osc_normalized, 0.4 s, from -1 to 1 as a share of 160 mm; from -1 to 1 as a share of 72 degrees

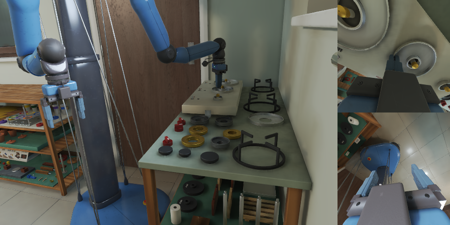R 215 -220 129, 0 0 -100, 0 -100 0, 94. L 205 646 71, 0 0 -100, 83 -55 0, 3. Base. Camera 1010 -464 384, -71 63 -32, 68 73 -7

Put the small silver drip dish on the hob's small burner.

[0.000, 0.000, 0.000, 0.000, 0.000, 0.000, -1.00, 0.000, 0.001, -0.003, 0.000, 0.000, 0.000, 0.66, 0.000, 0.000, 0.000]
